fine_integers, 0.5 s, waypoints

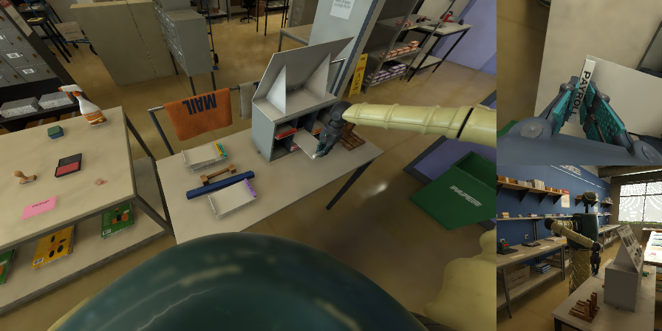R 768 -286 132, 0 0 -100, 80 59 0, 13. Base. Head 8 51. Camera 126 9 766, 62 8 -78, 14 -99 0
76812,-28561,13207,14144,28050,2,1343,0,0,0,1356,8967

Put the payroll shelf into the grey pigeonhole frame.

83147,-23881,13261,14119,27980,111,2877,-3,0,-3,1376,8966
